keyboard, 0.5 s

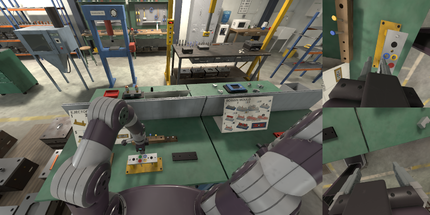R 493 602 224, 0 100 0, 100 0 2, 94. L -120 706 348, 0 100 0, 9 0 -100, 27. Base. Camera 860, 0 69 72, 100 0 0

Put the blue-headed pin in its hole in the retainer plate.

R> w1 L> d26 f9 w110
